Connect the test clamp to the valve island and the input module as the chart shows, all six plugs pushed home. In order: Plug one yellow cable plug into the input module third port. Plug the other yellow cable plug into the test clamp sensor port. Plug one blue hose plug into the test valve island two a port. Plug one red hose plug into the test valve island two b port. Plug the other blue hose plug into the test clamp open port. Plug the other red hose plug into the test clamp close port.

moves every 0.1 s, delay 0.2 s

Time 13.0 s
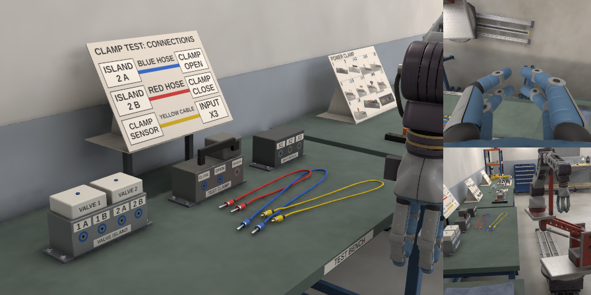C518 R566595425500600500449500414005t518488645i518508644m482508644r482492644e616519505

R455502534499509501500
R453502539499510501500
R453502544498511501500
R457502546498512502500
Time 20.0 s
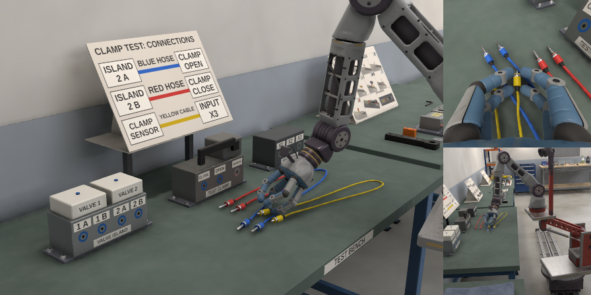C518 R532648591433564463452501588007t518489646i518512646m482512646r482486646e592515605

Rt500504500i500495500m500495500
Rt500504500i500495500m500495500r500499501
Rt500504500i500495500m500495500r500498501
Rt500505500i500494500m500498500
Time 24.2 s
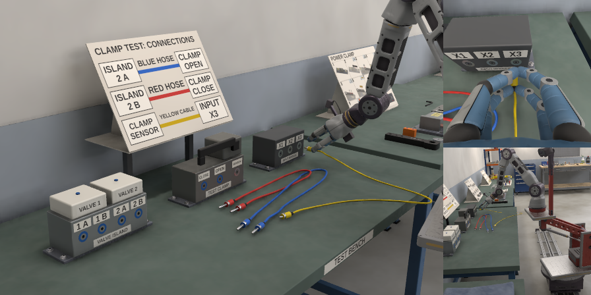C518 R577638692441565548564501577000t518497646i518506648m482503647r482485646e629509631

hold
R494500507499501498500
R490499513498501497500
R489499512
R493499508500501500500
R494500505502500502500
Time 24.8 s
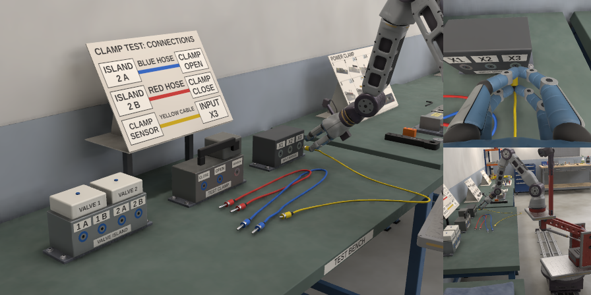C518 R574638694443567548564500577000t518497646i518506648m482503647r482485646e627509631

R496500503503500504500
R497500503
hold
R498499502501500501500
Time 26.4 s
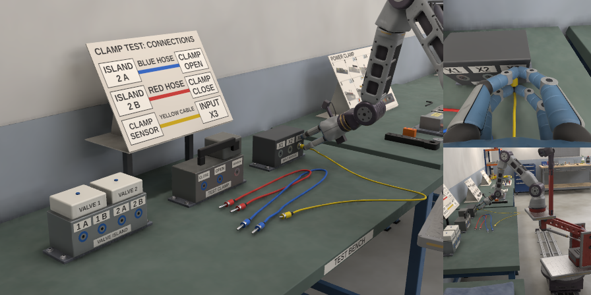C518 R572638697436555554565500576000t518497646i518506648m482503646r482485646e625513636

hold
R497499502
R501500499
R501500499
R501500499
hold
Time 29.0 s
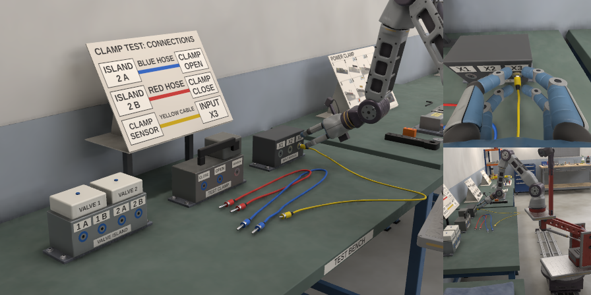C518 R574632693434554551561500579015t518485647i518515646m482516647r482485647e631507630

R488497446498478497500
R481502441499478498500
R481502440499479498500
R480502440499479498500
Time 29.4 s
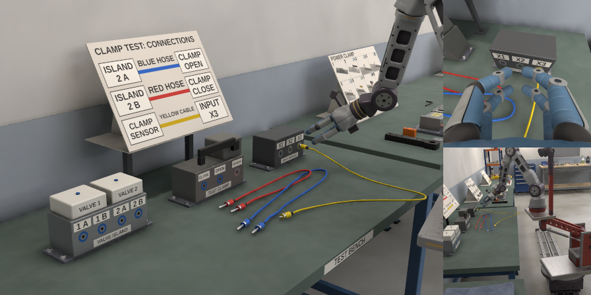C518 R572627673425560529536500593015t518485647i518515646m482516647r482485647e633501622

R480502440499479498500
R480503440500479498500
R480502439500479499500
R480502440499478499500
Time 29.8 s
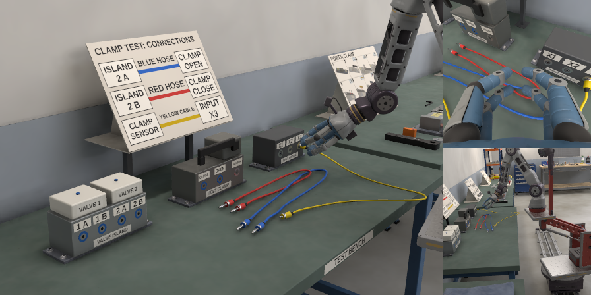C518 R564628647422562506507500600015t518485647i518515646m482516647r482485647e629499616

R481502440499478498500
R481502440500479498500
R480502440500479499500
R481506443500480499500
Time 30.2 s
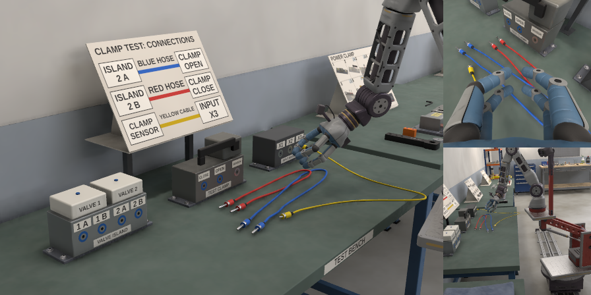C518 R557628624425564485480500598015t518485647i518515646m482516647r482485647e624499611

R482511447500481499500
R486518455500482499500
R489524465500485500500
R492526475500489500500
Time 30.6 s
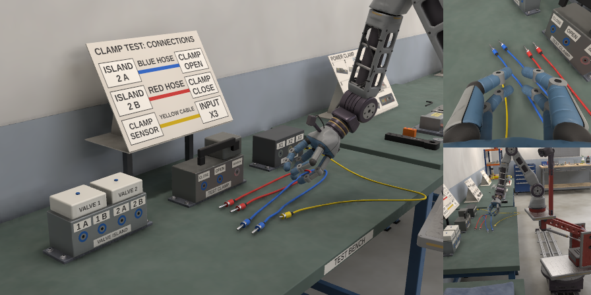C518 R548632597434566463450500587015t518485647i518515646m482516647r482485647e611501603

R494523482500492500500
R497513491500495500500
hold
hold
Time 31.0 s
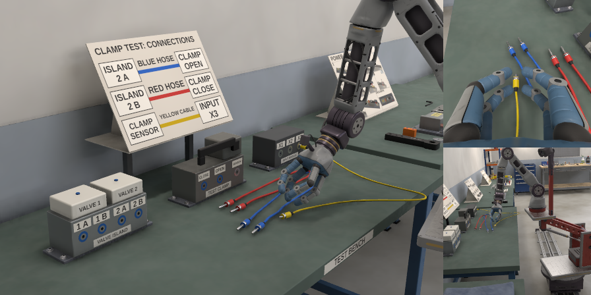C518 R546642587441566454438500578015t518485647i518515646m482516647r482485647e601508605

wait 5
R500500501
hold
hold
hold
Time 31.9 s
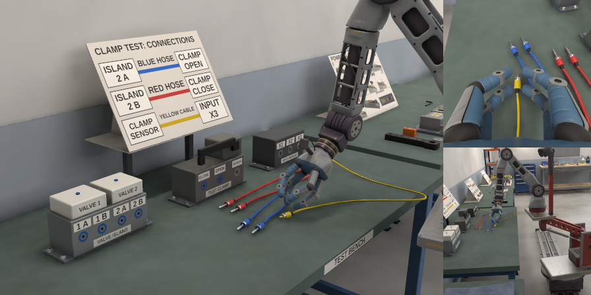C518 R546642587441566453437500578015t518485647i518515646m482516647r482485647e601508605

R500508500500502500500
R500515499499504500500
R500517499
R501513500500502500500
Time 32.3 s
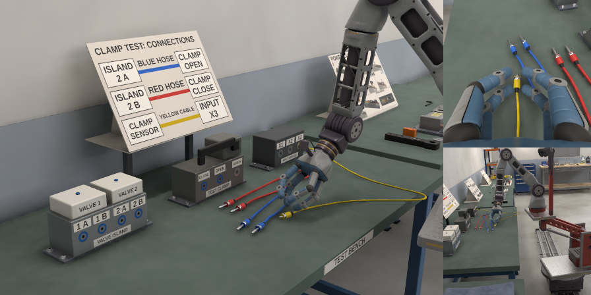C518 R545645587440566454439500580015t518485647i518515646m482516647r482485647e598511606

hold
R500502500
Rt500504500i500497500m500496500r500503500
Rt500505500i500496500m500495500r500505500
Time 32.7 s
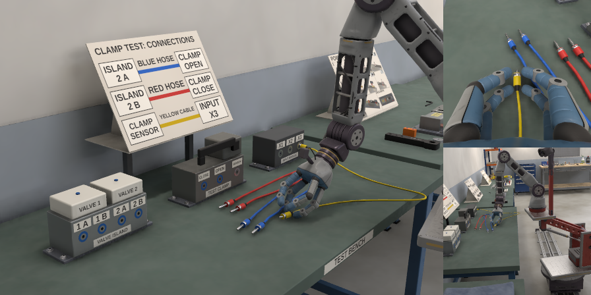C518 R546648587439566455441500581015t518485647i518515646m482515647r482485646e596513608

Rt500505500i500496500m500495500
Rt500505500i500495500m500494500r500505500
Rt500505500i500495500m500494500r500505500
Rt500505500i500495500m500494500r500505500
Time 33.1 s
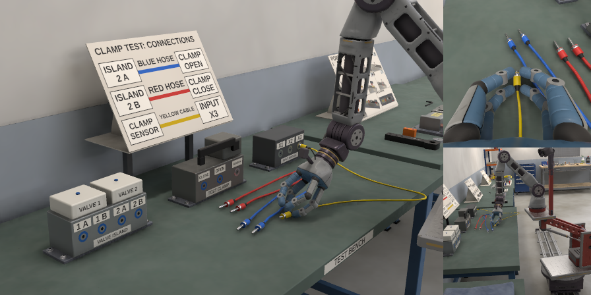C518 R546648587439566455441500581004t518491647i518511646m482512647r482489647e596513608

Ri500495500m500499499r500500499
Rt500504498i500494497m500491496r500508496
Rt500515491i500478487m500475486r500524487
Rt500511494i500485492m500481492r500518492
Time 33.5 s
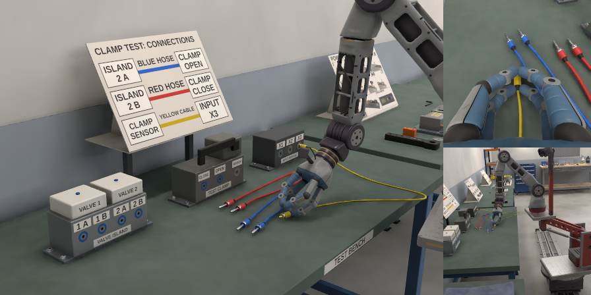C518 R546648587439566456441500581000t518494647i518507647m482511647r482491646e596513608

Rt500521488i500471482m500467481r500532481
Rt500531477i500457464m500453463r500545463
R499492502500503500500t500533474i500455460m500451458r500547459
R497478505500508500500i500455461m500451459
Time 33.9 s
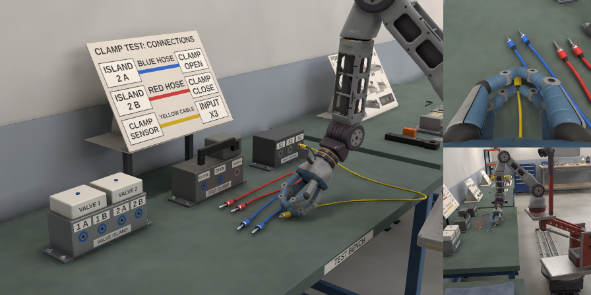C518 R546648587439566455441500581000t518496645i518506645m482510647r482492646e596513608

R494465510500513500500t500532476
R492461515500518500500i500455461
R490467520500523500500
R488478523500526500500
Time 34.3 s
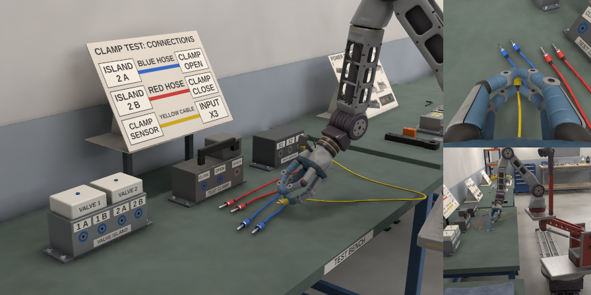C518 R543636592432566467456500590000t518497645i518506645m482510647r482492646e606503600

R486489526500527500500
R486496527500527500500
R486500528500528500500
R485501529500528501500
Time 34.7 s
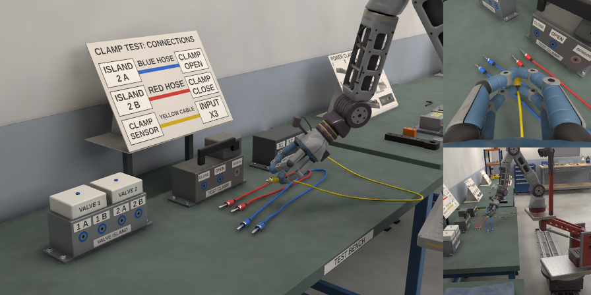C518 R537630603425566494493500600000t518497645i518506645m482510647r482492646e611498594

R485502529500528500500
R485503529501528500500
R483506528501527500500
R481512528500526500500
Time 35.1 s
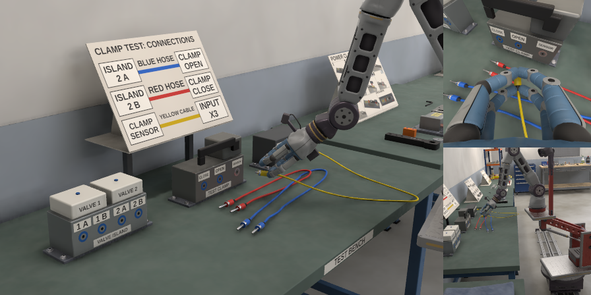C518 R531630616429566524532501595000t518497645i518506645m482510647r482492646e606500590

R482516524500523500500
R485517519501518499500
R490513511501511499500
hold
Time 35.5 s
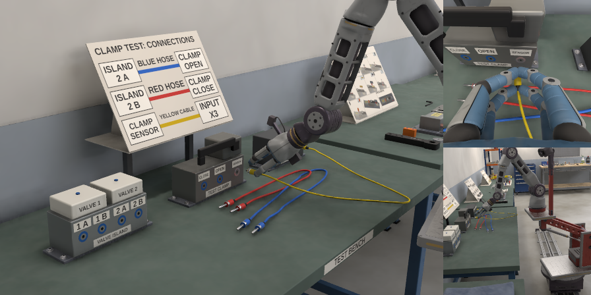C518 R524636627440566545561501579000t518497645i518506645m482510647r482492646e596507588

hold
hold
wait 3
R493501505499500499500
R487501509498500498500
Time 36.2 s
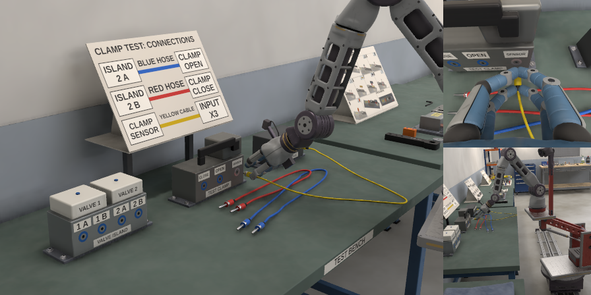C518 R524638628442566548564500577000t518497645i518506645m482510647r482492646e594508588

R488501509
R492499506
R495500504502500502500
R496500503503500504500
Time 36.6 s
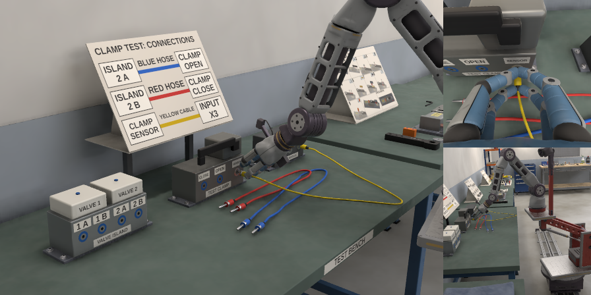C518 R519638631443568547564500577000t518497645i518506645m482510647r482492646e593509590

hold
R497499502
hold
hold
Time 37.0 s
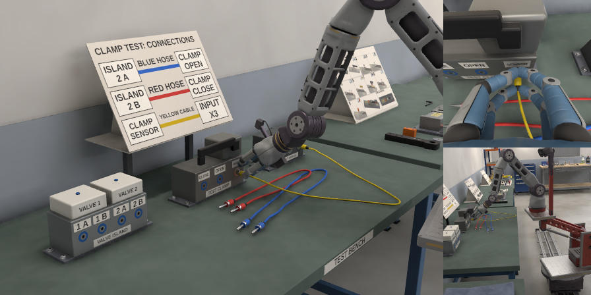C518 R519638631442565548564500577000t518497645i518506645m482510647r482492646e592510590

R498499502504500504500
R498499502507500508500
R497500503507500509500
R495499504506500508500
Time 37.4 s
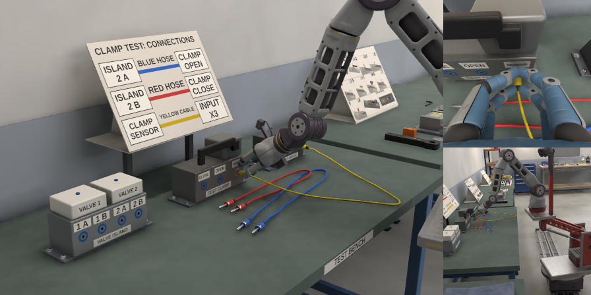C518 R519638631440562550564500577000t518497645i518506645m482510647r482492646e591511590

R492498506504500505500
R489497508
R491498507
hold
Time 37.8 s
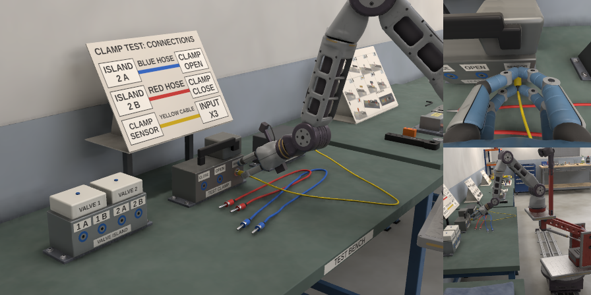C518 R518638632435555553564500577000t518497645i518506645m482510646r482492646e588514590

hold
hold
hold
R497500502
R501500499
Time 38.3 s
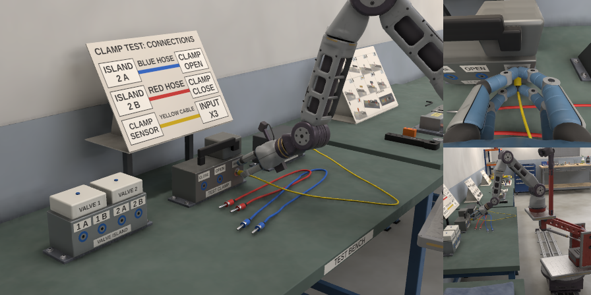C518 R518638632436555553564500577000t518497645i518506645m482510646r482492646e588514590

R502500499
hold
Rr500548459
hold
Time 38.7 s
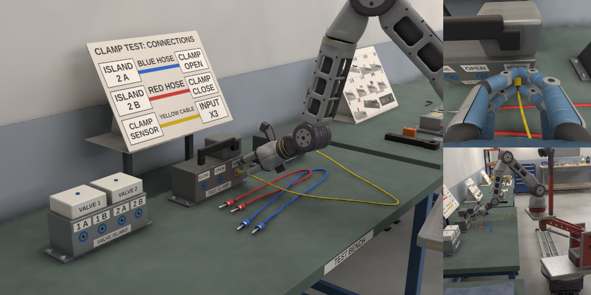C518 R518638632435553554564500577000t518497645i518506645m482509647r482492646e587514590

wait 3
R501500499
hold
hold
Rt500528479i500458466m500455464r500544464
Rt500514490i500475484m500471482r500528482
Rt500495500i500499498m500496497r500503497
Rt500488502i500509501m500506500r500493500
R500500499i500510502m500507500r500492500
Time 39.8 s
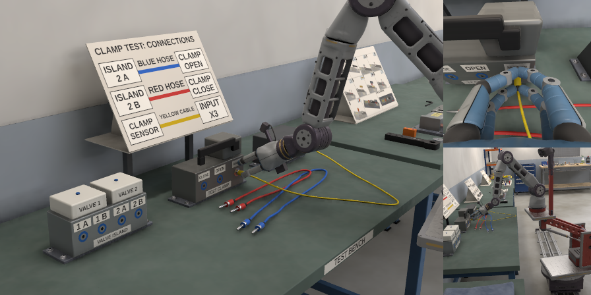C518 R518638632435553554564500577000t518496645i518506645m482509647r482492646e587514590

Rm500506500r500492501
Rm500502500r500497500
hold
Rr500501500
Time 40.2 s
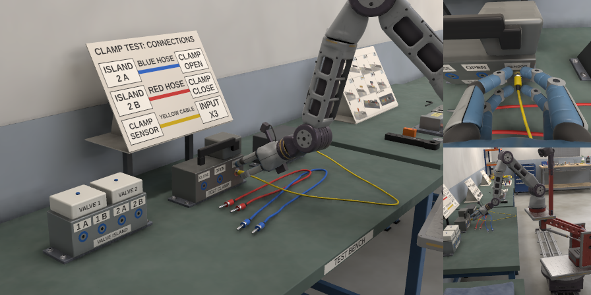C518 R518638632435553554564500577014t518485647i518514647m482516646r482484646e587514590

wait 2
R506489496500498500500
R511478491499494498500
R514473485498486496500
R513478480497479495500
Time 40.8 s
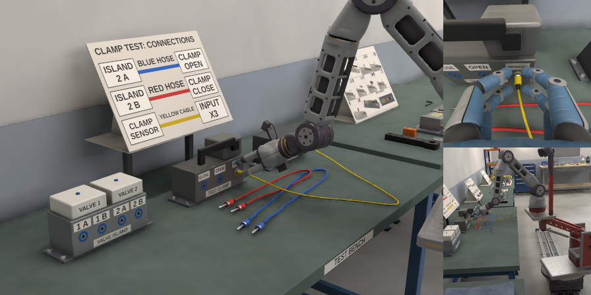C518 R520633630433554551561500579015t518484647i518515647m482516646r482484646e592510589

R509486476497474496500
R501495473498472496500
R497501472499472497500
R496502471500472498500
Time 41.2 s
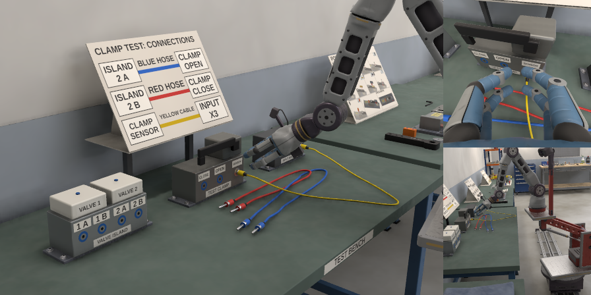C518 R523627619424560524530500595015t518484647i518515647m482516646r482484646e604502591

R495502471499472498500
R495502470499471498500
R495502471500471498500
R495503470500472498500
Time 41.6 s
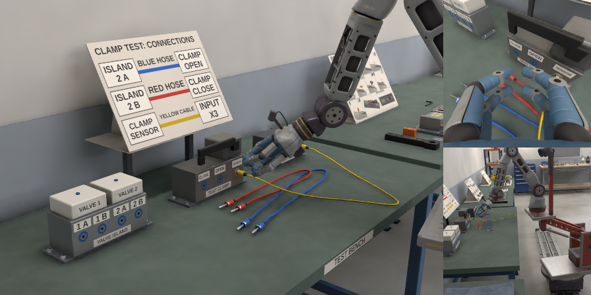C518 R522627607422562497496500600015t518484647i518515647m482516646r482484646e605502594

R495503470500472498500
R495503470501471498500
R495504471501471498500
R495507470501472498500
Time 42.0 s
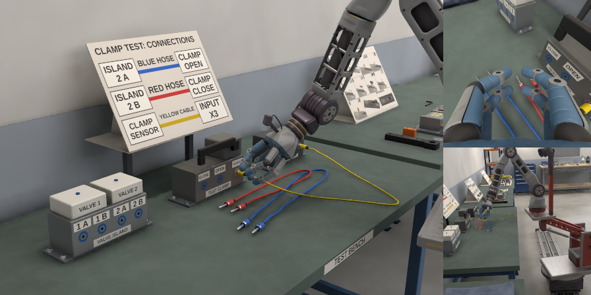C518 R520629592433565464452499588015t518484647i518515647m482516646r482484646e602504596

R495515472501473498500
R496524475500474498500
R497529482500478499500
R498527487500484500500
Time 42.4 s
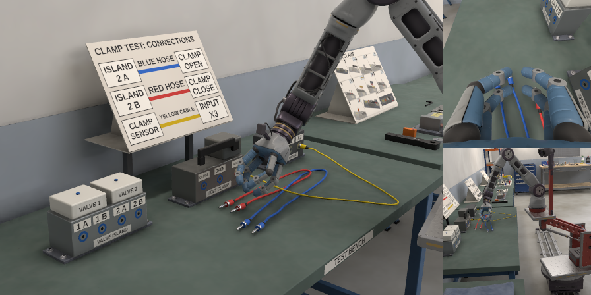C518 R519635580453567442422500563015t518484647i518515647m482516646r482484646e593511598

R499517493500492500500
hold
hold
hold
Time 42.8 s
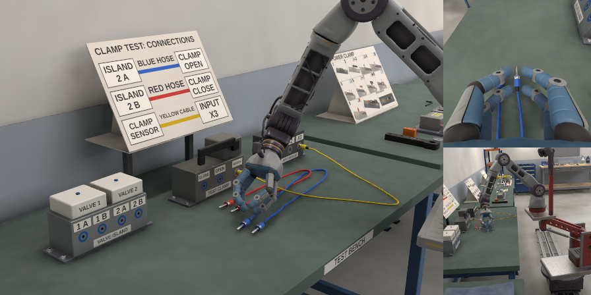C518 R519642576463567436414500550015t518484647i518515647m482516646r482484646e586518599

hold
hold
hold
R499500501
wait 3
R499508498500499500500
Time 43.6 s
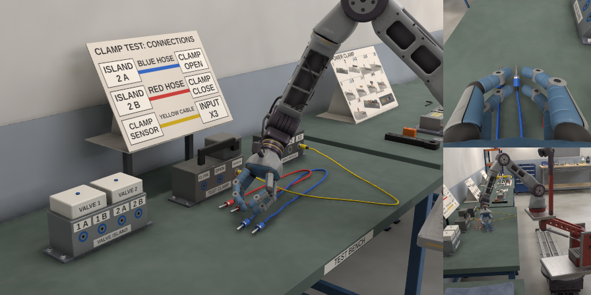C518 R518642577462567436414500551015t518484647i518515647m482516646r482484646e586518599

R498515497500498500500
R498517497
R500513499
hold
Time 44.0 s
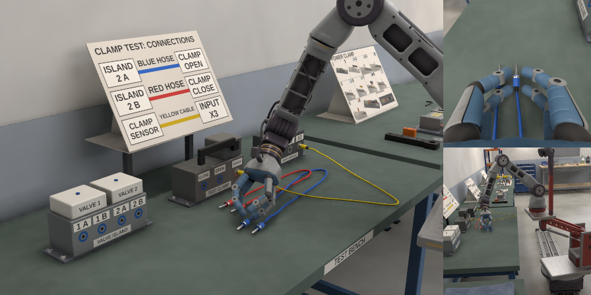C518 R518647576464567435413500549015t518484647i518515647m482516646r482484646e583521600

R501503500
hold
Rt500504500i500496500m500497501r500502501
Rt500505500i500495500m500496501r500504501
Rt500506500i500494500m500495500
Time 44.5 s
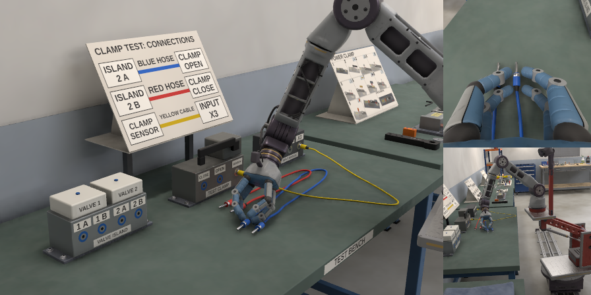C518 R518648576463567435413500549014t518485647i518515647m482516646r482485646e582522600

Rt500506500i500494500m500493500r500506500
Rt500505500i500494500m500493500r500506500
Rt500505500i500495500m500494500r500507500
Rt500501499i500498499m500497499r500503499
